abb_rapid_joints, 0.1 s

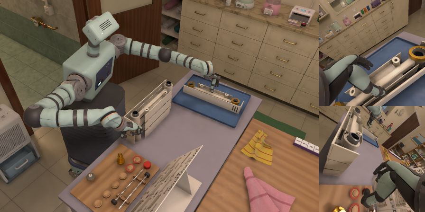R joints 29 110 -11 117 133 -58 3, 454 -331 1007, 0 1 -100, 77 64 0, 30, tips 13 10 91, 13 69 91, 5 37 62. L joints 88 34 -45 44 70 -114 143, 733 275 931, 24 -14 -96, -17 -98 10, 66, tips 13 0 104, 18 -79 106, 3 -79 105. Torso joints 183. Base. Camera 821 -1034 1968, -23 68 -69, 93 36 4
T_ROB_R: MoveAbsJ [28.6,109.9,-11.0,116.9,133.3,-58.0,2.6], vmax, fine, tool0;
T_ROB_R: g_MoveTo 30.3;
T_ROB_R: Set_thumb [12.8,9.9,90.7];
T_ROB_R: Set_index [12.8,68.8,91.0];
T_ROB_R: Set_middle [5.2,36.9,62.3];
T_ROB_L: MoveAbsJ [87.7,33.5,-45.3,43.5,70.5,-114.5,142.9], vmax, fine, tool0;
T_ROB_L: g_MoveTo 66.0;
T_ROB_L: Set_thumb [12.8,-0.2,104.4];
T_ROB_L: Set_index [18.1,-78.8,105.5];
T_ROB_L: Set_middle [2.9,-78.7,105.4];
Set_torso [182.8];
Set_base [0.0,0.0,0.0];

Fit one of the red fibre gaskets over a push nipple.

T_ROB_R: MoveAbsJ [23.5,110.4,-14.9,113.9,131.8,-50.3,-5.8], vmax, fine, tool0;
T_ROB_R: g_MoveTo 30.5;
T_ROB_R: Set_thumb [12.7,10.0,90.3];
T_ROB_R: Set_index [12.6,68.9,91.0];
T_ROB_R: Set_middle [5.3,37.0,61.7];
T_ROB_L: MoveAbsJ [87.7,33.4,-45.4,43.3,70.4,-114.3,142.8], vmax, fine, tool0;
T_ROB_L: g_MoveTo 66.2;
T_ROB_L: Set_thumb [13.0,0.3,104.4];
T_ROB_L: Set_index [18.1,-79.0,105.5];
T_ROB_L: Set_middle [3.0,-78.9,105.4];
Set_base [0.0,0.1,0.0];
